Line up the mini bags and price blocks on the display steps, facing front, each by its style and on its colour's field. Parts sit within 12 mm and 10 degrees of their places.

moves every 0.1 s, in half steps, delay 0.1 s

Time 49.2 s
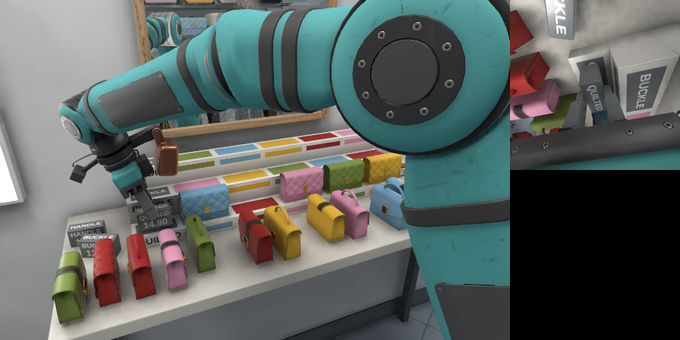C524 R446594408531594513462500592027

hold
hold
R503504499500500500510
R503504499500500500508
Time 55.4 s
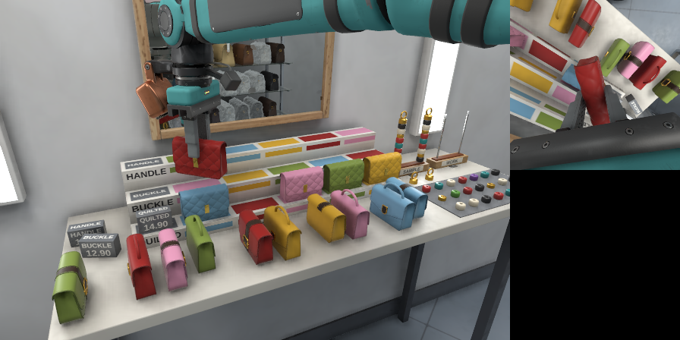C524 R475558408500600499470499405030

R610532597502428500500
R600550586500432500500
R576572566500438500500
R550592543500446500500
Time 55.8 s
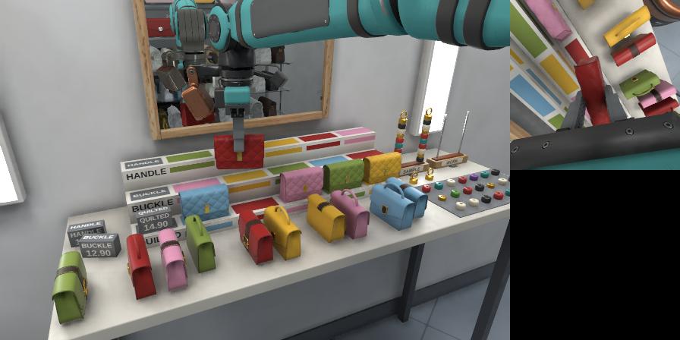C524 R493563424500600500509500400030

R527598521502456500500
R511590507502470500500
R504566501500482500500
hold
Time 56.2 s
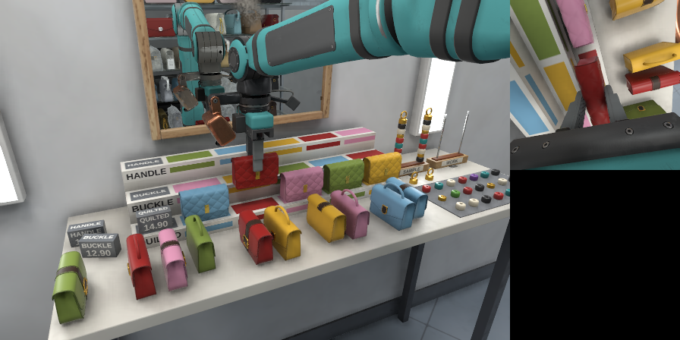C524 R499578430500600500535500406030

R501514498500496500500
hold
hold
hold
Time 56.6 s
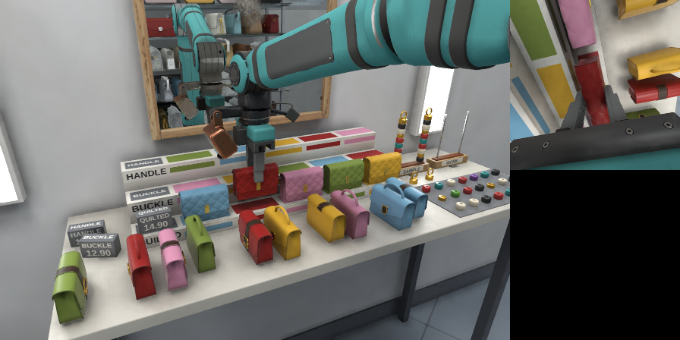C524 R499582430500600500539500408030

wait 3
R501498498
hold
hold
R501518498
R501536498501502498500
R501544498
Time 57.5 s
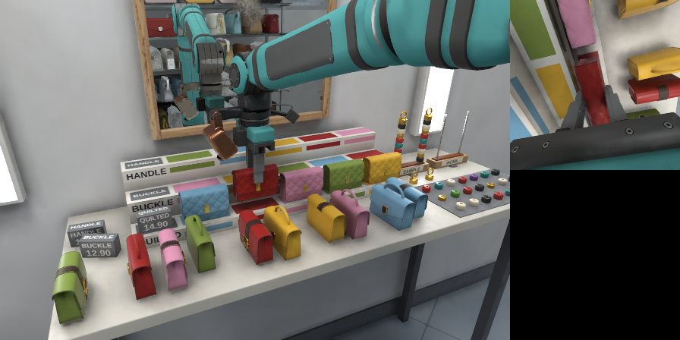C524 R499584430500600500539500408030

R502538496
R502522496
hold
hold
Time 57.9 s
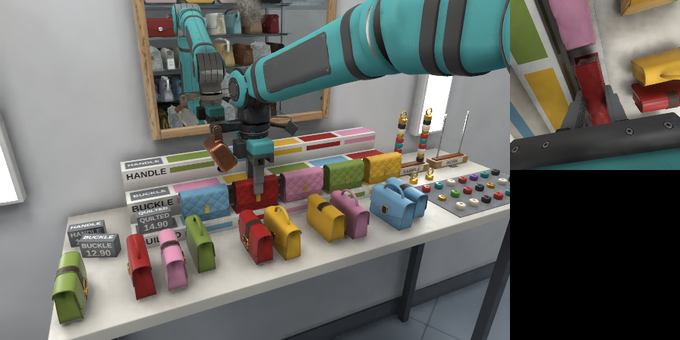C524 R499590430501600500538500407030

hold
R501500498500500500512
hold
hold
hold
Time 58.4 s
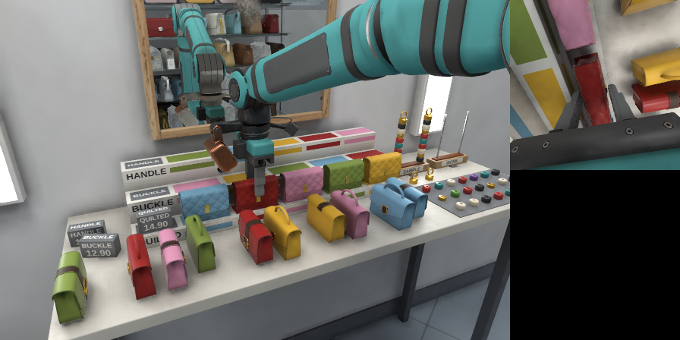C524 R499590430500600500538500407042

R501486498
R501464498
R500436496501490498500
R495412491500474500500
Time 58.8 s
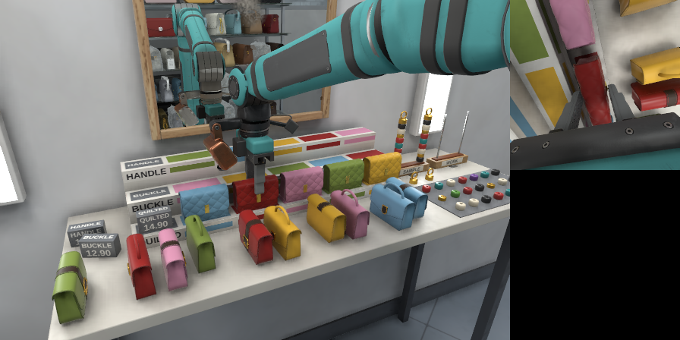C524 R499588430501600500538500407042

R483406478500456500500
R469416457500442500500
R455438437500432500500
R444462422500426500500
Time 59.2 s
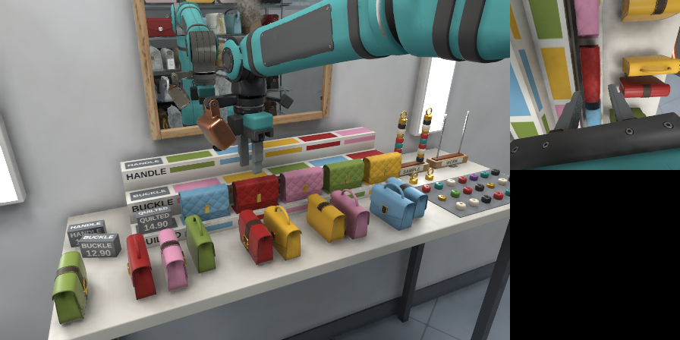C524 R496574426501600500559500419042

R437482413500424500500
R435500410500424500500
R434512409498424501500
R435518411498426501500
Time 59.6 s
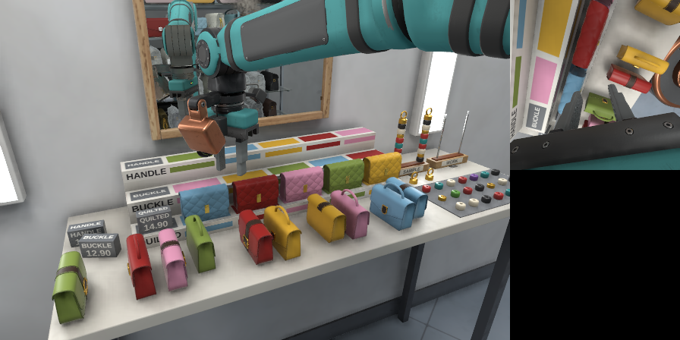C524 R486572412501600501587500451042

R435522412498426501500
R435524411498424501500
R435524412498424501500
R436524411498424500500
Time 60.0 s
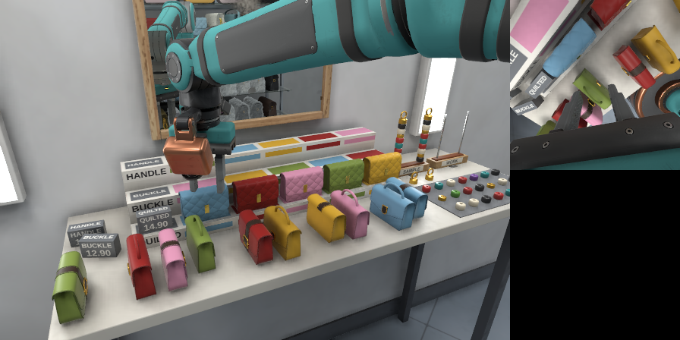C524 R475575398501600500600499490042

R438526412500430500500
R441526416500440502500
R451524429500454502500
R464518446498472501500
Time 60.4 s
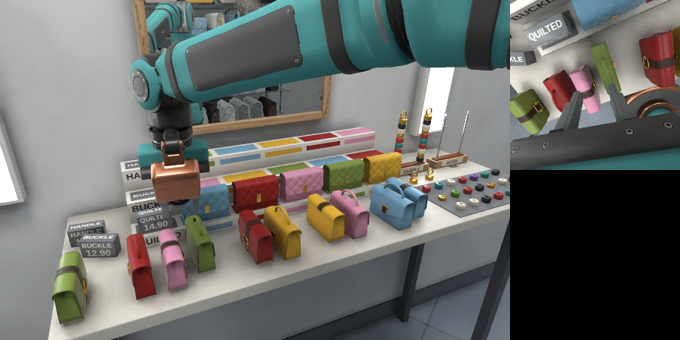C524 R465580384501600501596499528042

R478510465
R490504481500494500500
R497500492500498500500
hold
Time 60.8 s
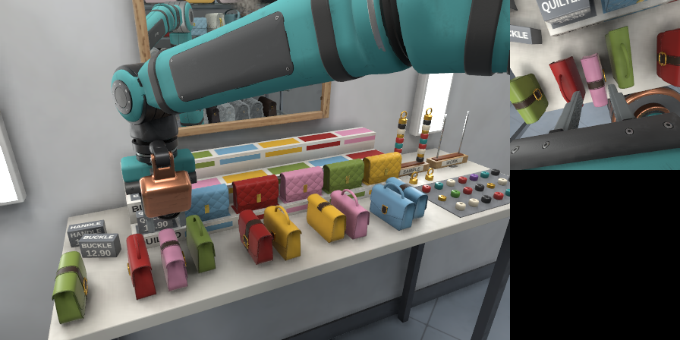C524 R461582379501600500593499537042

hold
R503498499
hold
hold
R504498500
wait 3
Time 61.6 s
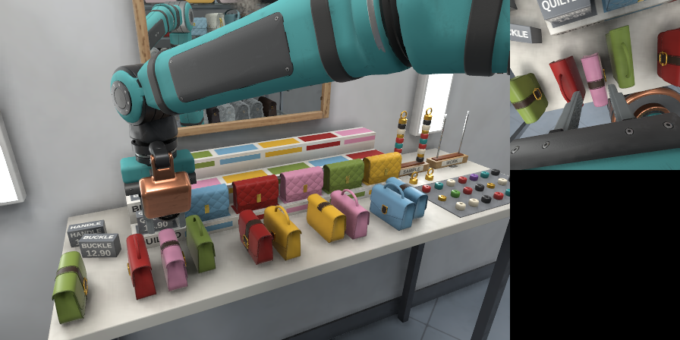C524 R461582379501600500593499537042

R504518500499498502500
R504540500
R504562500
R503570499
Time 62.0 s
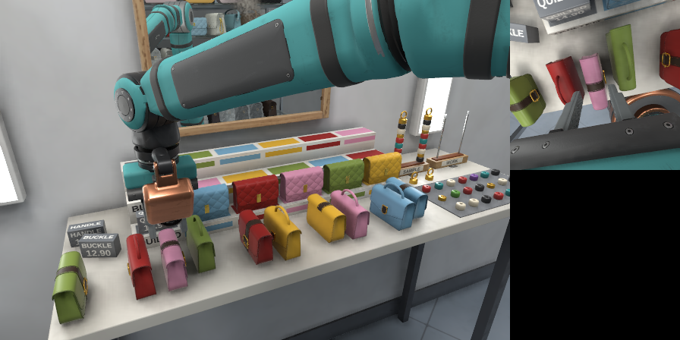C524 R461586379500600500593500538042

R505562498
R503548499
R503528499
R503514499
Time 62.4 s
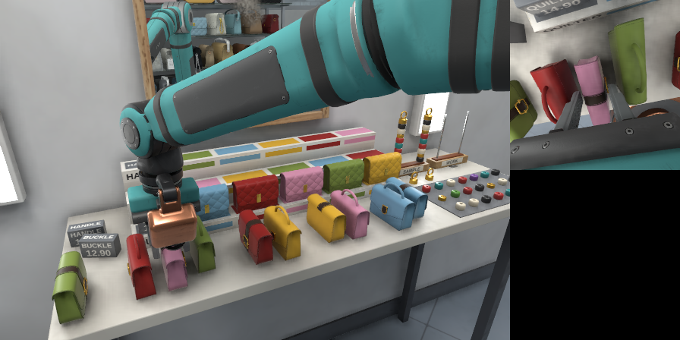C524 R461596379500600500593500538042

hold
hold
hold
R503498499500500500460
R503496499500500500460
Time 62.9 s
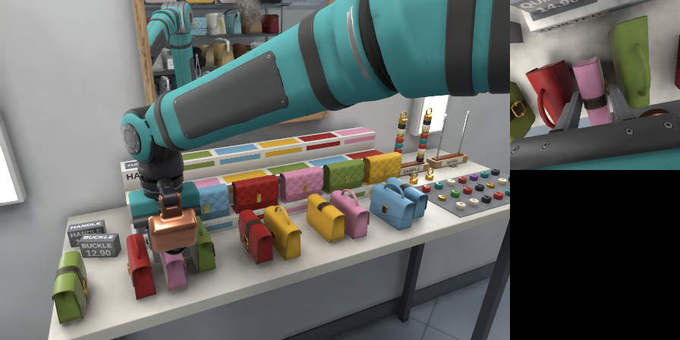C524 R461597379500600500593500538042

R503496499500500500465
hold
R502494501
R502476501
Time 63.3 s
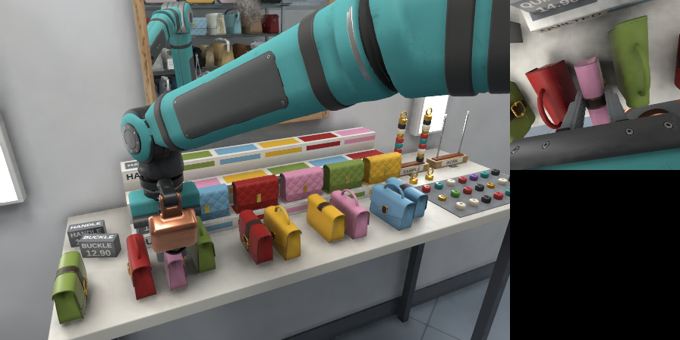C524 R461597379500600500593500538030

R502452501
R502418505500504500500
R504392512500510500500
R504384523500530500500
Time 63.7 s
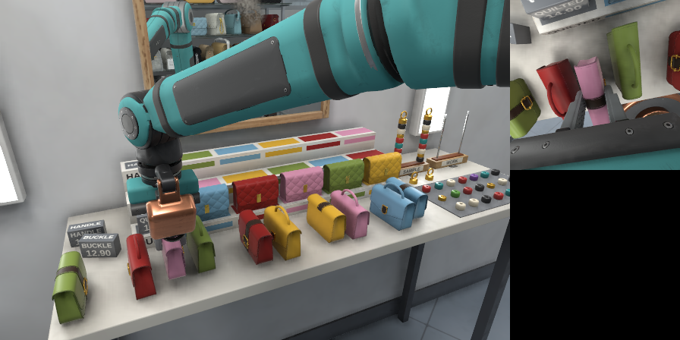C524 R461590379500600500593500537030

R504388534500550500500
R505400548500566500500
R507414562502574501500
R508434574502576500500
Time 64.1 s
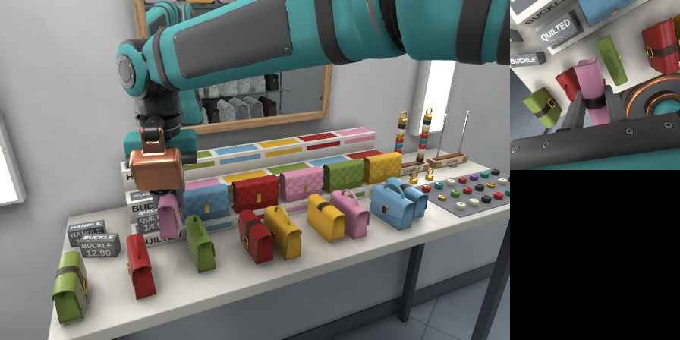C524 R462572385500600499599500511030

R510452587502576500500
R509472594500576500500
R508486598500578500500
R509498599500578500500
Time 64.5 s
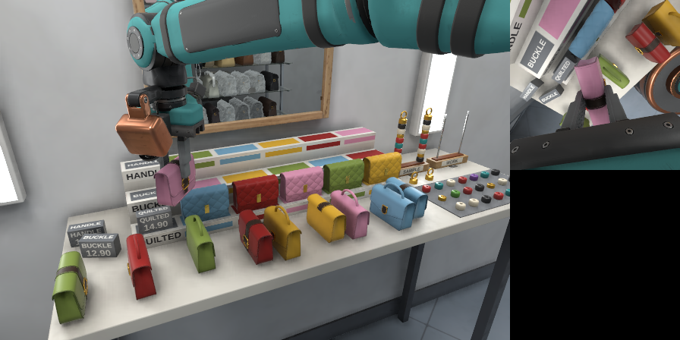C524 R463565399500600500595500468030

R508506602501578502500
R509510602501576502500
R511512601503576501500
R509514597502574499500
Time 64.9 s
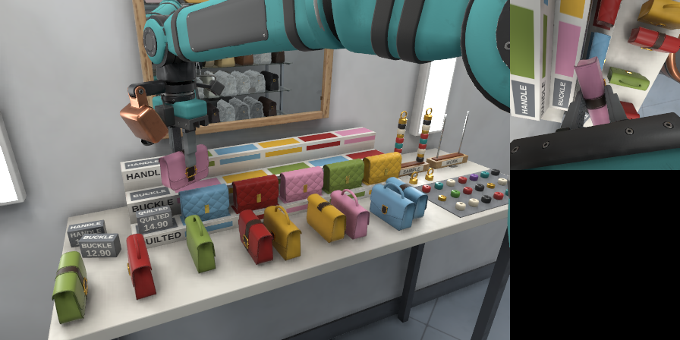C524 R464566415499600500573500431030

R509514592501568499500
R507512573500552500500
R507510554502536501500
R505504530
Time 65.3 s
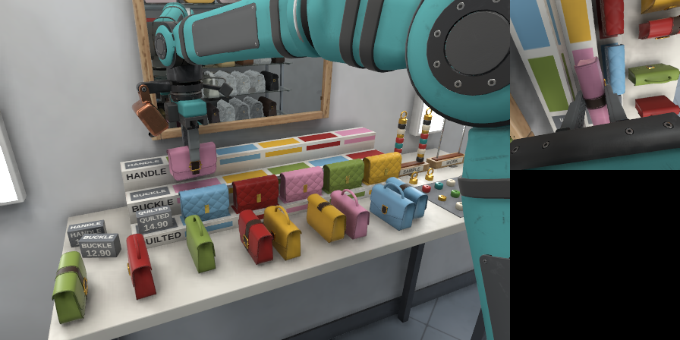C524 R465569431500600500542500409030

hold
hold
hold
hold
R503518499498502499500
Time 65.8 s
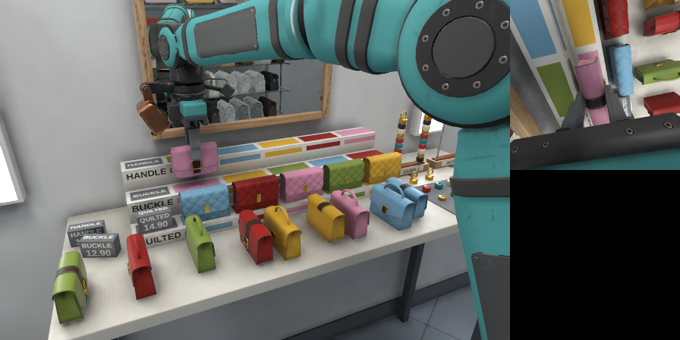C524 R465570432500600501539501408030

R503538499
R503546499
R503538499
R503522499
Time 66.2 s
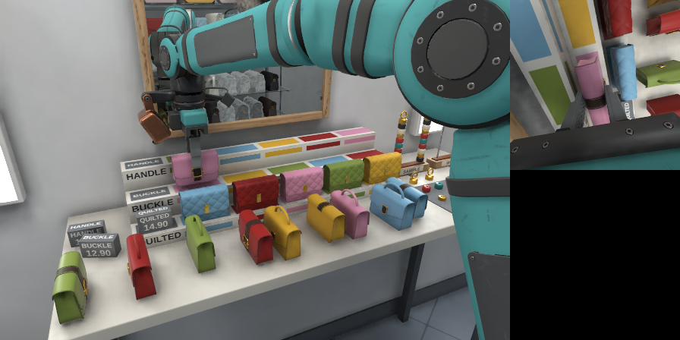C524 R465575432500600500538500408030

hold
hold
hold
R503500499500500500512
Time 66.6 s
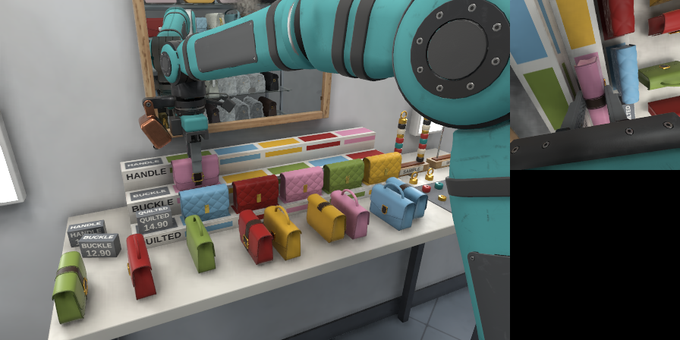C524 R465577432500600500538500408030

hold
hold
hold
R501484498
R501464498
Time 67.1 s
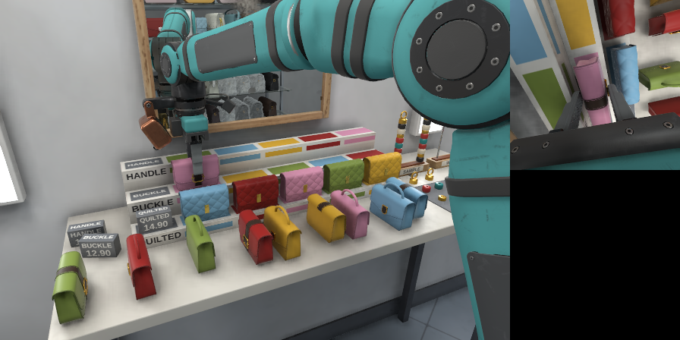C524 R465578432500600500538500408042

R497440497
R493424491
R477428477500502500500
R454450459500504500500
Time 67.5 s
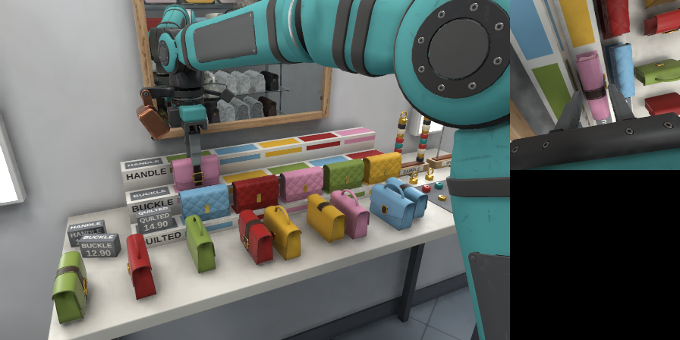C524 R464571432500600500538500408042

R428480438500512500500
R409508420500524500500
R395526410500534500500
R391538405500538500500
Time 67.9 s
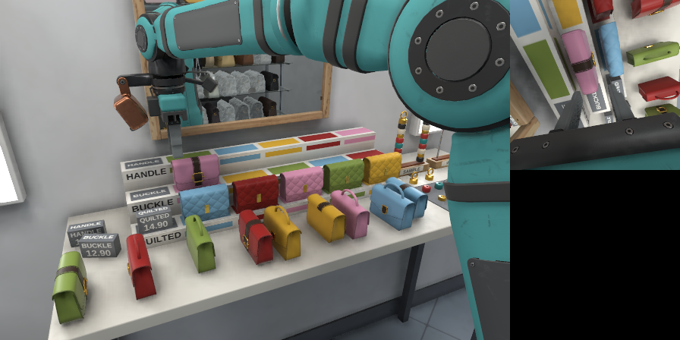C524 R455566424500600500533500405042

R388546403500540500500
R389550403500542502500
R394554407500536502500
R403560415500524502500
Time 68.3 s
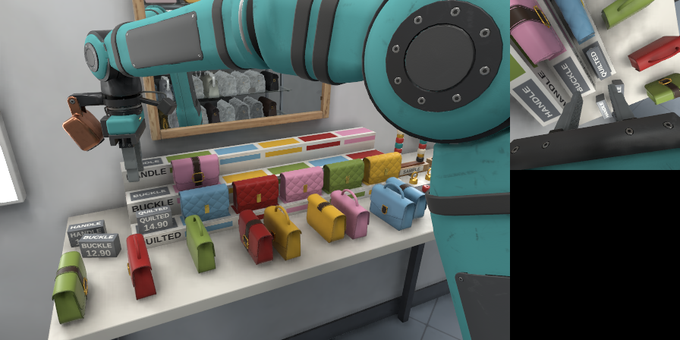C524 R436573409501600500511500401042

R420562431500514502500
R445560451
R468548470
R486530484
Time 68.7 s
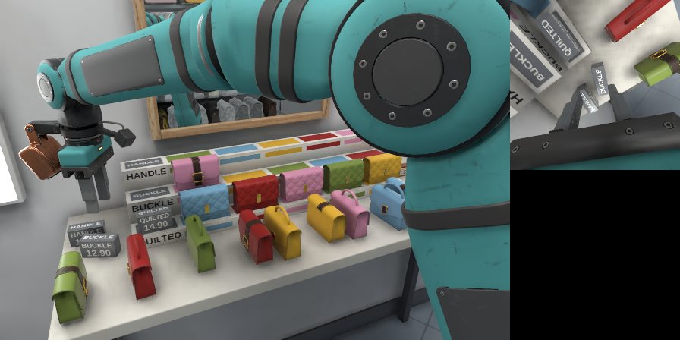C524 R422583397500600500500500400042

hold
hold
hold
hold
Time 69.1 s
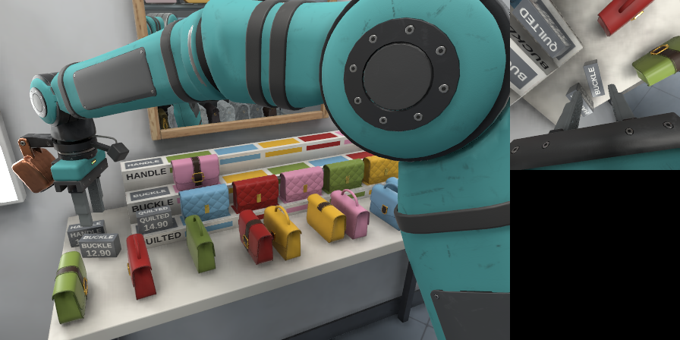C524 R420587395500600500500500400042

R504520500500498500504
R504542500500496500500
R504564500
R504570500
R504562498
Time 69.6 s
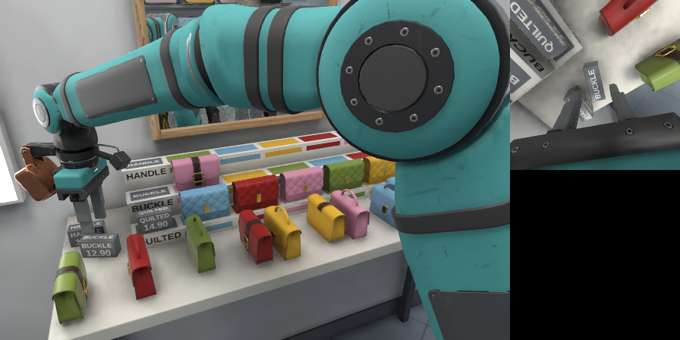C524 R420593395500600500501500400046

R504548498
R502528498
hold
hold
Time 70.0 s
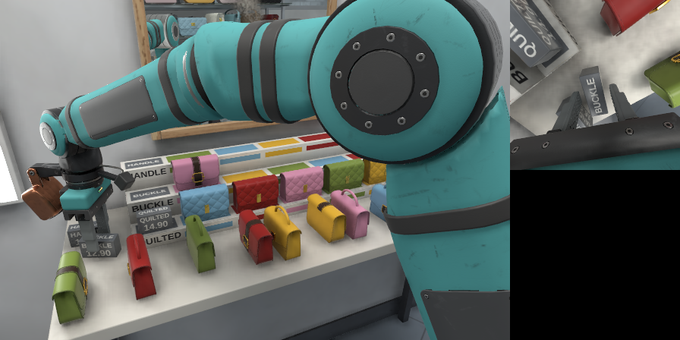C524 R421602395500600500501500400046

hold
R502498500
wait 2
R502498500500500500460
R502496498500500500460
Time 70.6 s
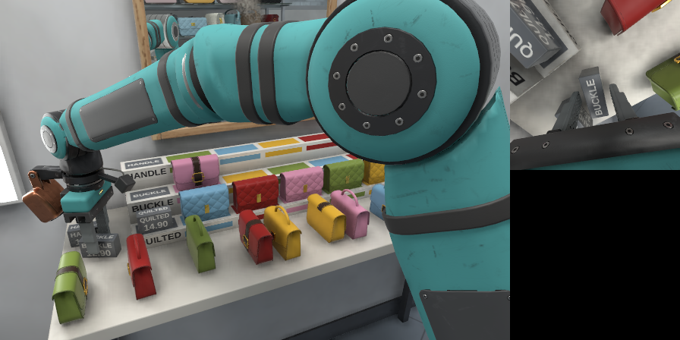C524 R421602395500600500501500400046

R502496498500500500460
R502496498500500500472
R502494500
R502478500
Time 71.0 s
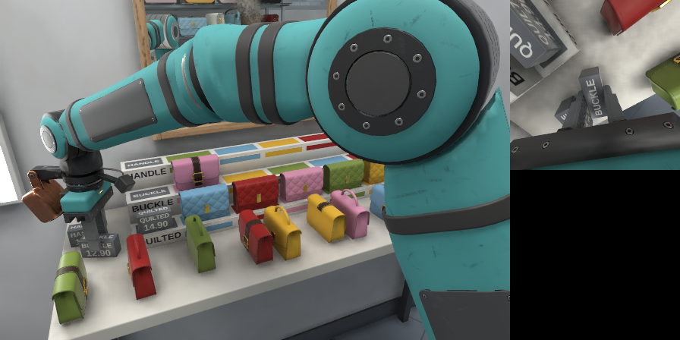C524 R421602395500600500501500400027

R504458502
R508428506500494500500
R514406514500486500500
R525390531500476500500
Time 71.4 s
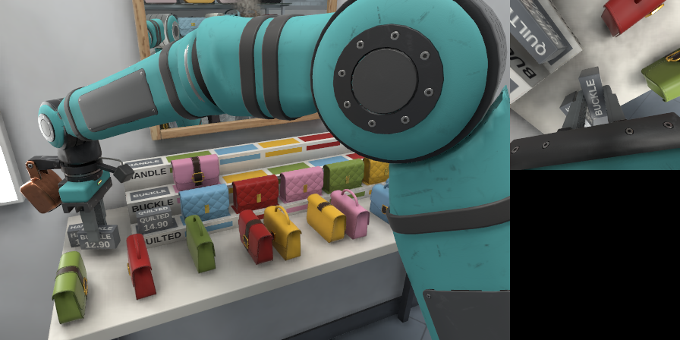C524 R421596396500600500503500400027

R538388548500470500500
R555402570500466500500
R566422587502464500500
R571448593502464500500
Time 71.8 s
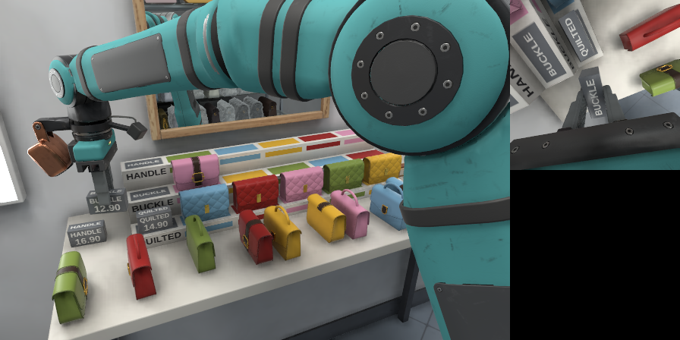C524 R427579404500600500519500402027

R572468592502468500500
R563486580500476500500
R551494563500484500500
R530498539
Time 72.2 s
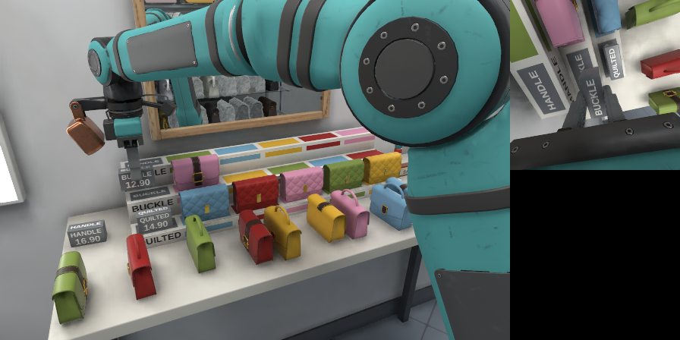C524 R437575418500600500536500407027

hold
hold
R504496502
hold
hold
